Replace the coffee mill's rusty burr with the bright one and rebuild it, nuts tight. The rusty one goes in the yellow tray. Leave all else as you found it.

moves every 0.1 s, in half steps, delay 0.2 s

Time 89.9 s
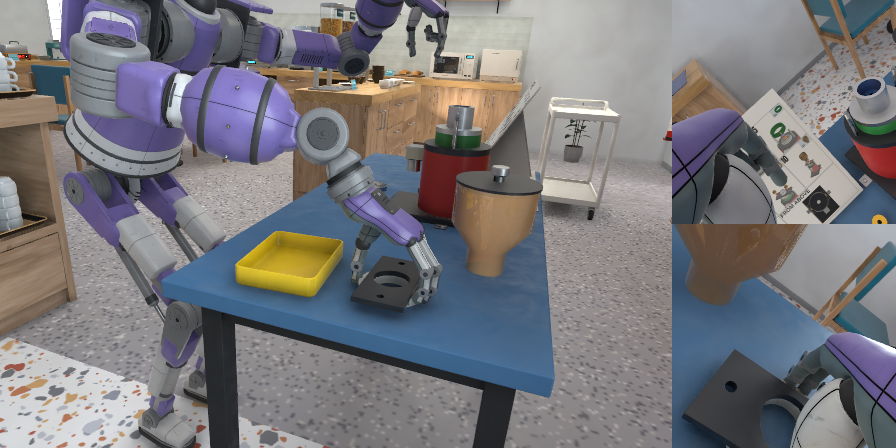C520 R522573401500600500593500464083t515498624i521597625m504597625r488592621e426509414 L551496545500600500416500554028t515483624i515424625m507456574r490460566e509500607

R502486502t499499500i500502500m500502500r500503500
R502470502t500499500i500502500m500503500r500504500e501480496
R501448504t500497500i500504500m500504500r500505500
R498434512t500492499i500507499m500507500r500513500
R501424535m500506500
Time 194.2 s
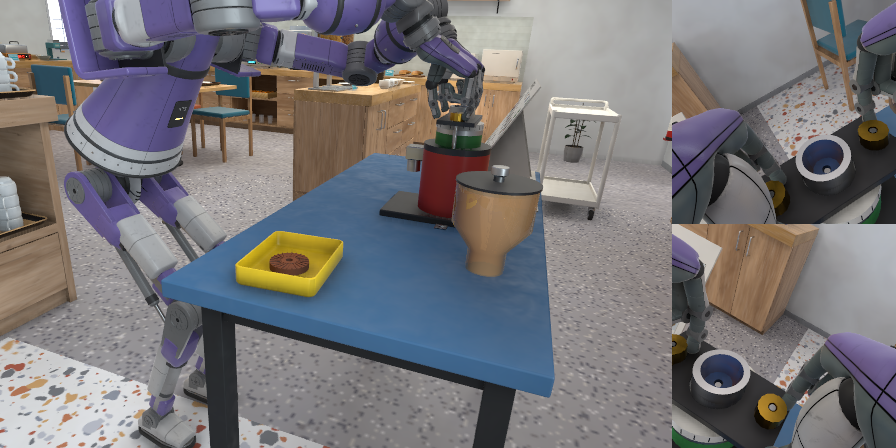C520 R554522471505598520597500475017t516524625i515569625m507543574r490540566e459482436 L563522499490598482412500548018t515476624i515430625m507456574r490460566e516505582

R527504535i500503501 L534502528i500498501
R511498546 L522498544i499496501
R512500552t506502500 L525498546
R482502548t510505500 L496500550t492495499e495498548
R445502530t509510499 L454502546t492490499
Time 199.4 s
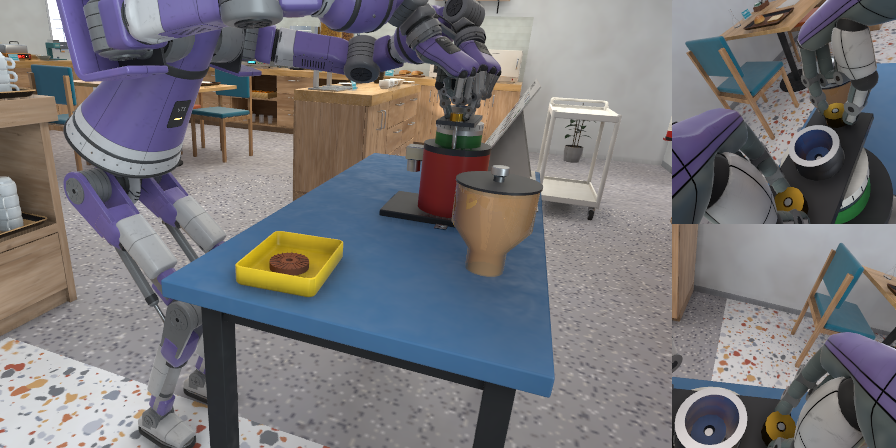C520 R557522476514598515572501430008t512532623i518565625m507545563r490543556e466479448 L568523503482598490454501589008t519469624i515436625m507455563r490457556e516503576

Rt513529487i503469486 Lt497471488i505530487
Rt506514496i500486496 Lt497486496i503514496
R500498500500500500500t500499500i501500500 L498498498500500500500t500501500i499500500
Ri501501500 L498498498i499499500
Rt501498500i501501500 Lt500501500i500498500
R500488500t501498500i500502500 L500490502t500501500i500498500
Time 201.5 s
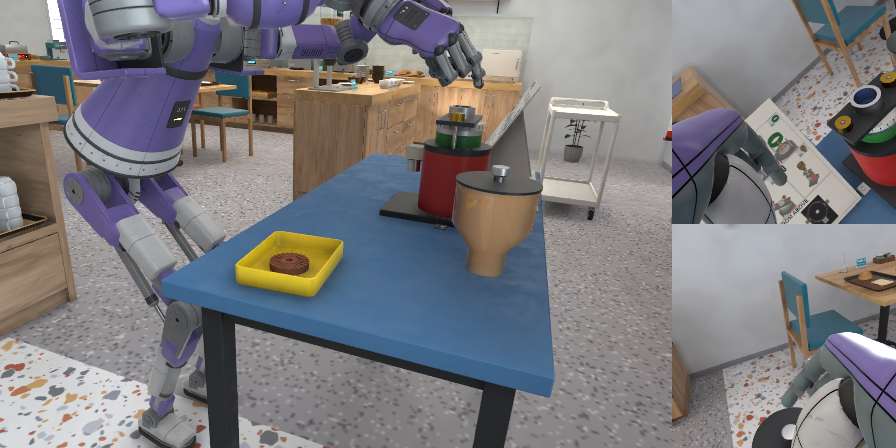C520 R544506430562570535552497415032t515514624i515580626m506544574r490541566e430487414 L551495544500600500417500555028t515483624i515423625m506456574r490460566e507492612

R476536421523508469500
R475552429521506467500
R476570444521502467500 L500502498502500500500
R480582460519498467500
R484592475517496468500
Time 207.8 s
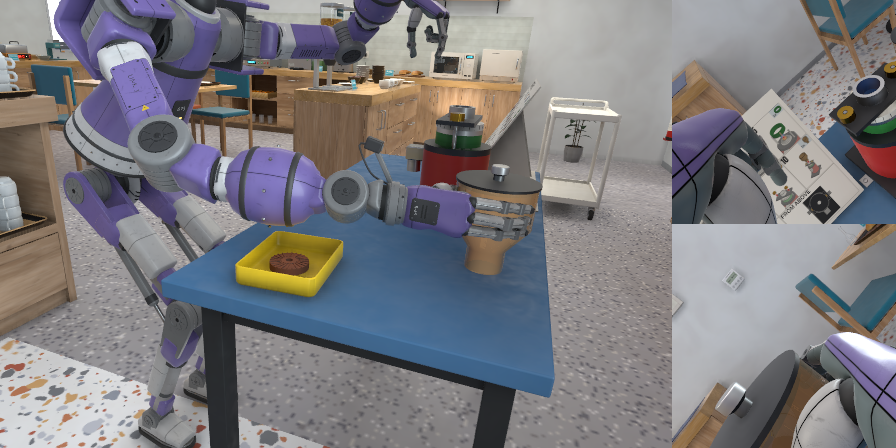C520 R561549423585507551552500414096t516482620i521609622m504608623r488609620e435539434 L551497544500600500416500555028t515483624i515423625m506456574r490460566e506493613

Rt500527505
R500494500
R500480500
R500460500t498525504i500476505m501488501
R500440502
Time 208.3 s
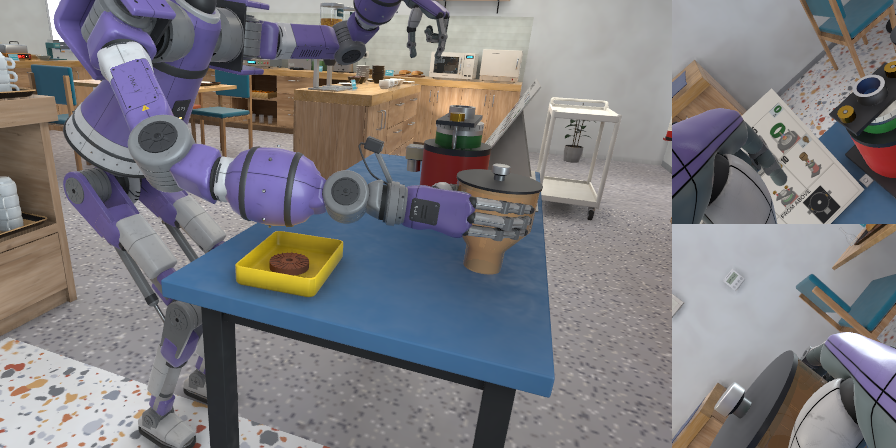C520 R561549423585507551551500414096t517483620i520610621m504609624r487609620e435538433 L551497545500600500416500555028t515483624i515423625m506456574r490460566e506493613

R500424510500498500500e495484483
R501408518500494500500e497482483
R501404533500490500500t497523504i500475506m501487502r501494502e501472480
R502400539498488502500e506460475
R502398541498488502500e508452473
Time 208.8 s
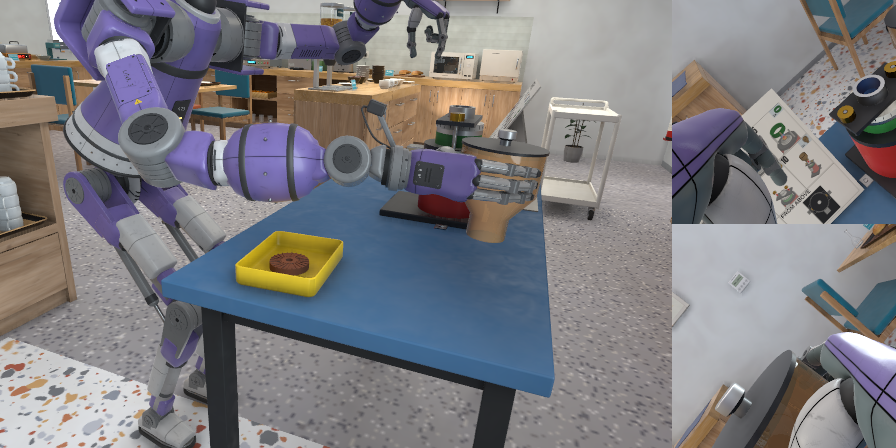C520 R561531426584508553554501416096t517484621i521611621m504610623r487610620e434533429 L551497545500600500416500555028t515483624i515423625m506456574r490460566e506493613

R503396545498486502500e512446476 L500500500
R501396543498486502500e516440478
R503398543498488502500t498522504i499473506r500493502e519438483
R503398545498488502500
R503400547498486502500
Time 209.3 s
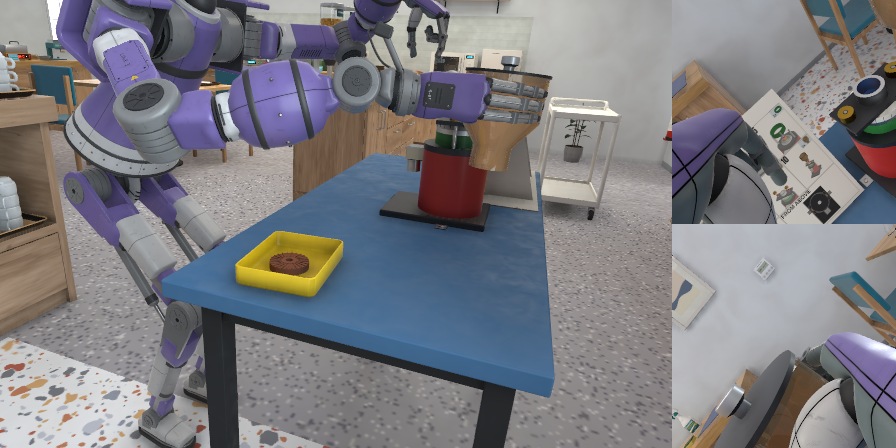C520 R562505437578510562563500422096t515484621i521611621m504610623r488611620e438520423 L551496545500600500416500555028t515483624i515423625m506456574r490460566e506492613

R502408555498486502500
R502420567498486502500
R503440583498486502500
R505460598498486502500t499522504r501493502
R506480604497486504500
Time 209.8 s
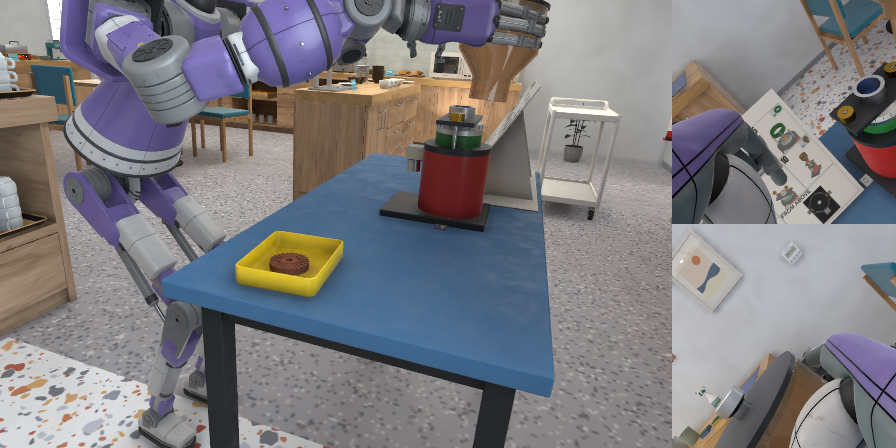C520 R562482452570512571571500430096t515483621i521610622m504609623r487610620e445507424 L551497545500600500416500555028t515483624i515423625m506456574r490460566e506492613

R506492606498488502500
R505498608498488502500
R505504608498488502500
R504518592498488502500
R502542563
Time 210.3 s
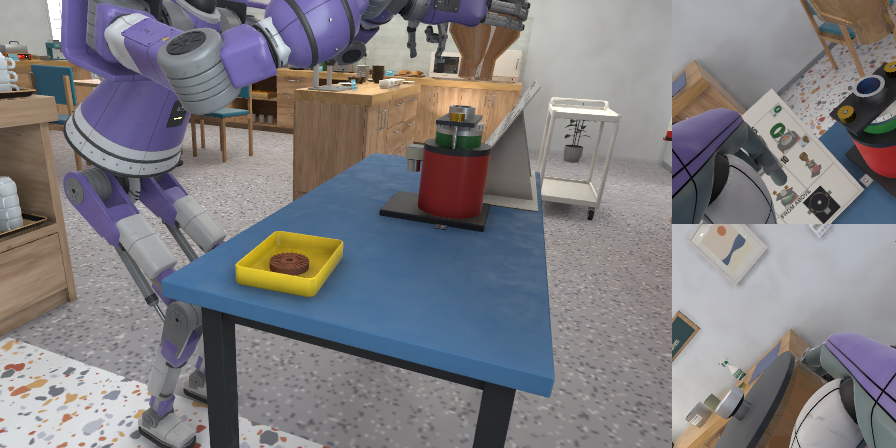C520 R564479479561516578579500438096t515483621i521610622m504609623r488610620e454507432 L551497545500600500416500555028t515483624i515423625m506456574r490460566e506492613

R501554533500496500500t499520504m500488502r500492502
R500546512
R499528504
R498512502
hold
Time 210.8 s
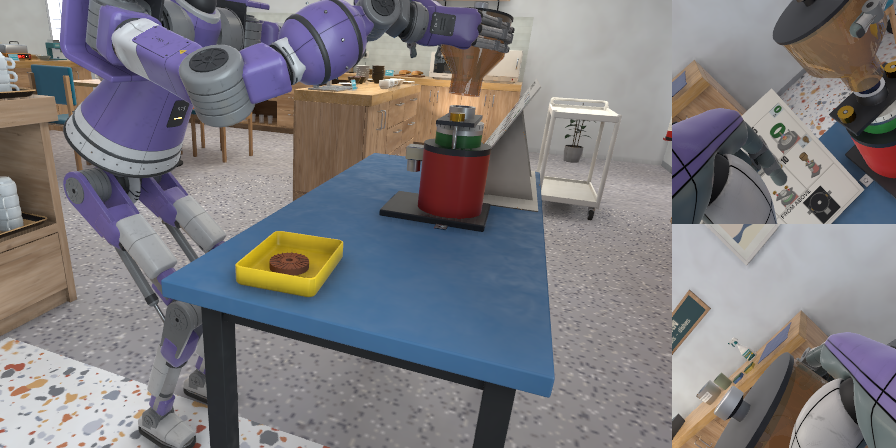C520 R564489491557516581582500442096t515483621i521610622m503609624r487609620e456514436 L552497545500600500416500555028t515483624i515423625m506456574r490460566e506492613

hold
hold
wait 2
R502504498t498519503i500473505
R502508498
R502512498502500498500
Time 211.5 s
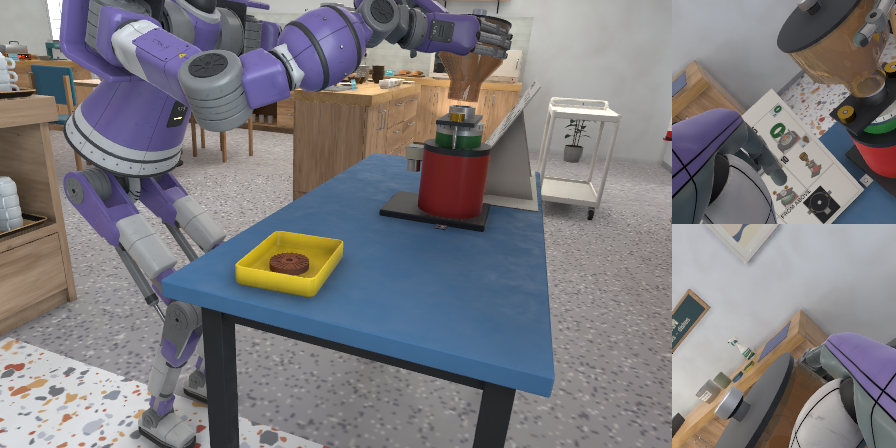C520 R564490491557516581582500442096t515483621i520610622m503609624r487609620e455514436 L551497545500600500416500555028t515483624i515423625m506456574r490460566e506492613

R500510498
R500512498502500498500
R499506496
R497502493m501488501r501491503
R495498493
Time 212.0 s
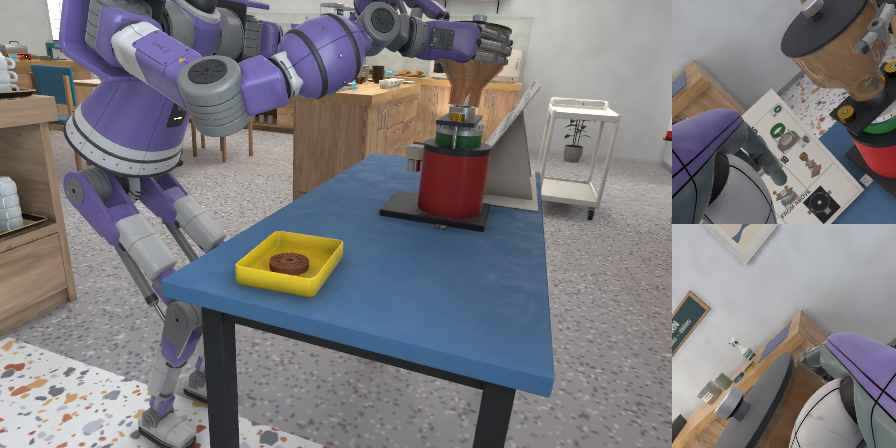C520 R564493491557515581582500442096t515483621i521610622m503609624r487609620e455517436 L551497545500600500416500555028t515483624i515423625m506456574r490460566e506492613

R495500493
R495502493500500498500i499472505r501490503
R497504495503500496500
R497506495505500497500
R497506495507500497500r501489503
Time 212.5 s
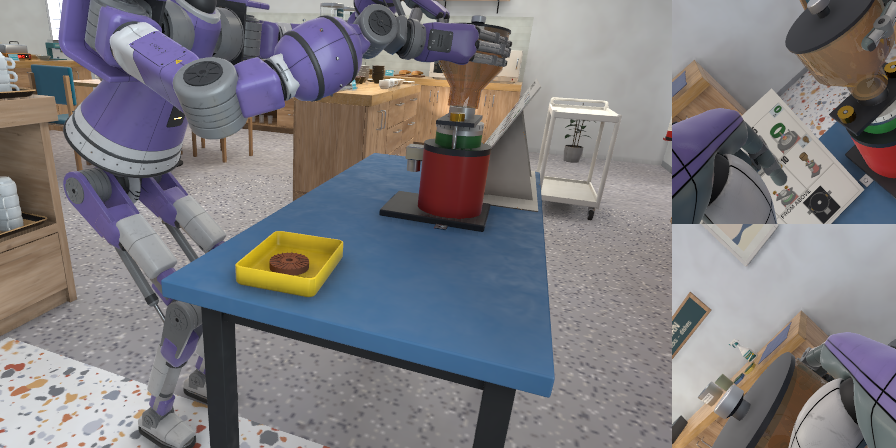C520 R563493489557513581582499442096t516483621i520610622m503609623r487609621e453518435 L551497545500600500416500555028t515483624i515423625m506456574r490460566e506492613

R495506493509500493500
R493508493511500492500
R493508493511500492500
R495508493509500493500
R497508495507500497500
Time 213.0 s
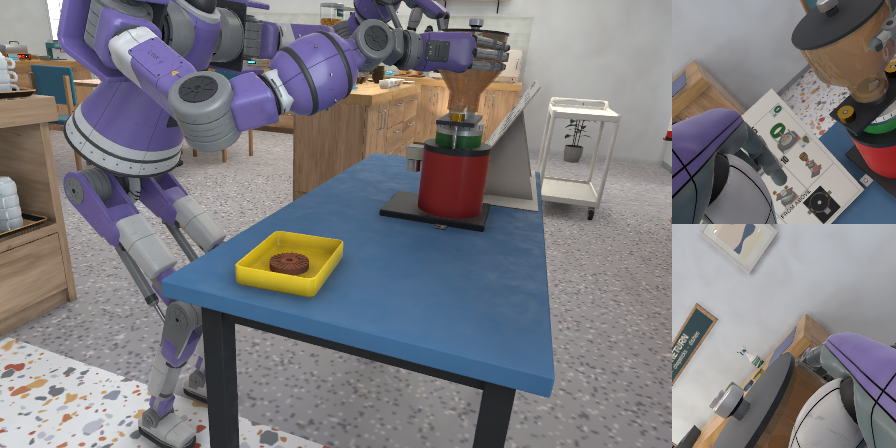C520 R562495487558504582582499442096t516483621i520610622m503609623r487609621e451523436 L551497545500600500416500555028t515483624i515423625m506456574r490460566e506492613

R500510498t496519503i500471505r501488503
R500510502
R500512502
R500510502
R500508500
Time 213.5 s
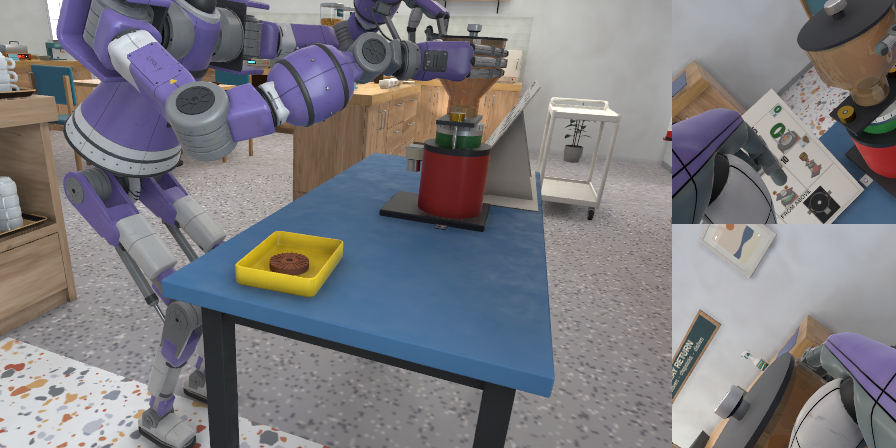C520 R562498487558501582582500442096t516483621i520610622m503609623r487609621e449526436 L551497545500600500416500555028t515483624i515423625m506456574r490460566e506492613

hold
R500504500500500500500
hold
R500500500t494519503i499471505m501488501
hold
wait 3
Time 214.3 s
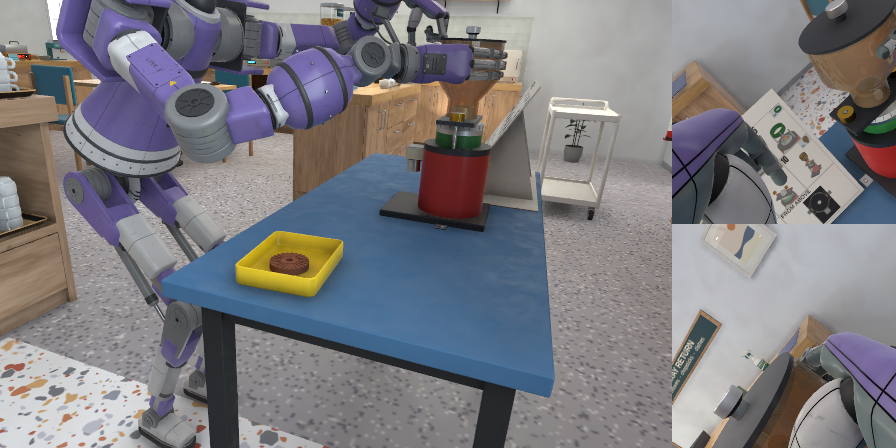C520 R562498487558501582582499442096t517482620i521611621m504610623r488609621e449527437 L551497545500600500416500555028t515483624i515423625m506456574r490460566e506492613

hold
Rt499511503i500484504m501494501r501493502
Rt500501500i500499500m500499500r500499500
Rt500499499i500501499m500501499r500501500
Rt499499499i500501499m500501499r500502499
Rt499498499i500501499m500502499r500502499
R500498498t499498499i500502499m500503499r500502498
R494500487t499494496i500508495m500508495r500508494
R484500475t500488492i500513491m500513491r500512491
R472500461t499486489i500515488m500513490r500515489
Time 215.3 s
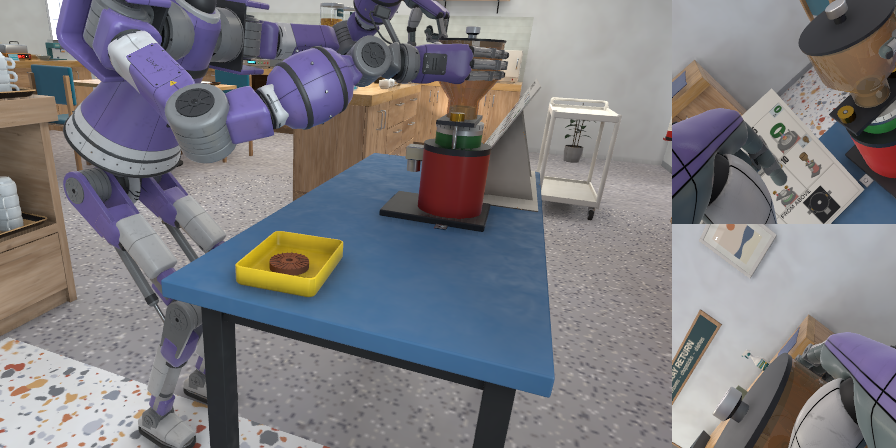C520 R561498486558501582582499442096t516478618i521614619m504614621r488613618e449527436 L551497545500600500416500555028t515483624i515423625m506456574r490460566e506492613

R465498450t499489490m500512490r500510492
R459494441497504504500t499495494r500508493
R455488438493508505500
R451478436488512510500
R450470433484516514500
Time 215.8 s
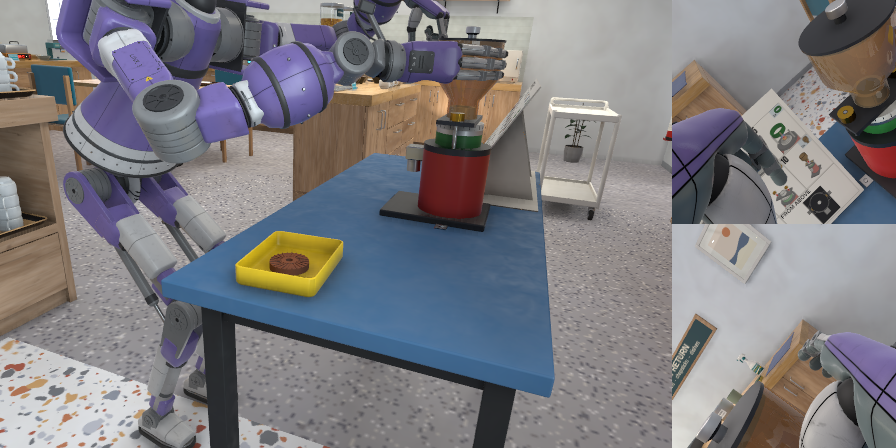C520 R552497473560503580580500440096t515464606i521629607m504630608r488630605e438524426 L551497545500600500416500555028t515483624i515423625m506456574r490460566e506492613

R451466436483520516500
R455468438483520516500
R465474452486514512500
R477482468491510509500
R488492484
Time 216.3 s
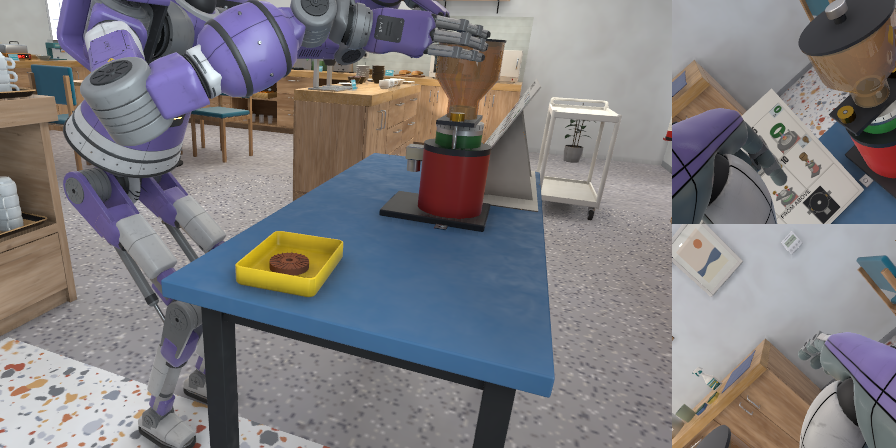C520 R541490457570521568570500428096t515464606i521629607m504630608r488631604e428515417 L551496545500600500416500555028t515483624i515423625m506456574r490460566e506492613

hold
hold
hold
hold
hold
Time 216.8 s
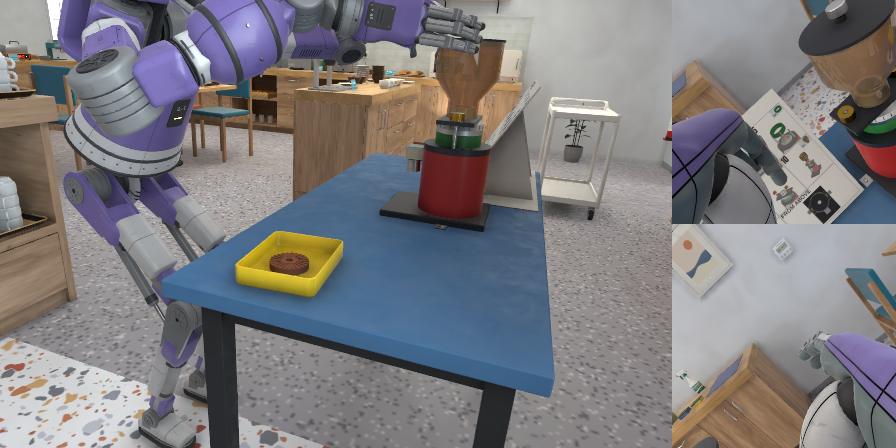C520 R539490455571524566568500427096t515464606i521629607m504630608r488631604e427514416 L551497545500600500416500555028t515483624i515423625m506456574r490460566e506492613

hold
hold
hold
hold
hold
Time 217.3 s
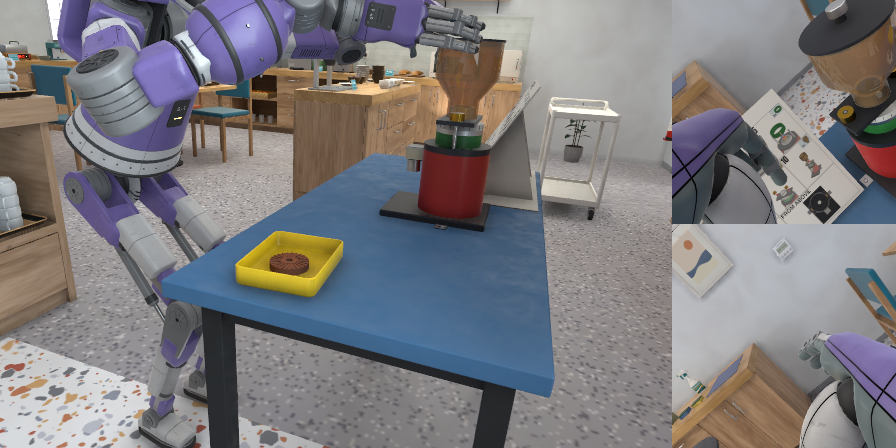C520 R539490455571524566568500427096t515464606i521629607m504630608r488631604e427514416 L551496545500600500416500555028t515483624i515423625m506456574r490460566e506492613

done
